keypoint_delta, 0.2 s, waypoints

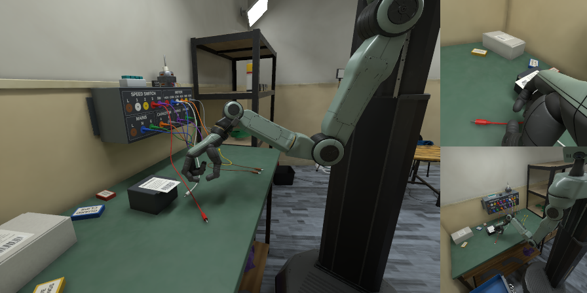R -64 288 579, 7 92 -39, -99 2 -13, 7, tips 22 37 129, 24 76 130, 8 52 89, -13 48 79. Base. Camera 1173, -1 28 96, 100 3 0

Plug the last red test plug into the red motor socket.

R508535493518496499512496488i500500500m500500500r500500500 B500500500
